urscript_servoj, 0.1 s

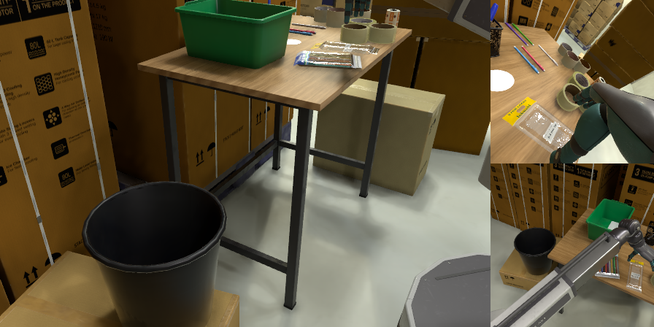R joints -23 105 214 -30 -84 55, 768 216 855, 0 1 -100, 83 -56 -1, 93, tips 15 -10 122, 21 103 119, 4 105 123, -13 105 119, -28 102 98. Torso joints 378. Camera -494 847 1123, 84 -20 -50, -23 -97 1
servoj([-0.4019, 1.8313, 0.214, -0.5242, -1.4583, 0.9609])
rq_move(0)
set_thumb([0.015, -0.010, 0.122])
set_index([0.021, 0.103, 0.119])
set_middle([0.004, 0.105, 0.123])
set_ring([-0.013, 0.105, 0.119])
set_little([-0.028, 0.102, 0.098])
set_torso([0.378])

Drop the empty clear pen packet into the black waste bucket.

servoj([-0.4025, 1.8080, 0.210, -0.5281, -1.4403, 0.9766])
